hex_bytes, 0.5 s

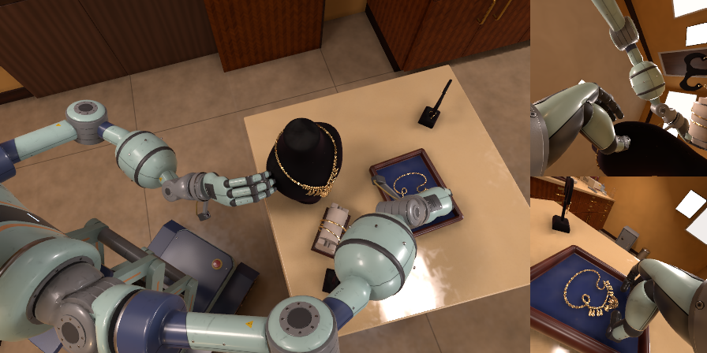R 311 870 272, 10 99 11, 94 -13 32, 23, tips 16 20 107, 17 72 108, 6 44 74, -10 40 66. L -52 716 279, 97 3 26, -18 79 58, 35, tips 15 -22 124, 21 -70 125, 4 -75 126, -13 -69 122. Camera 1833, -7 92 38, 100 8 0

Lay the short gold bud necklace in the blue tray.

836739485893A13815C6680281A7FC80080080080080080080080080073D75E49580080080030B7FE8F28077FA7058077FF7287FA7FF6FA801
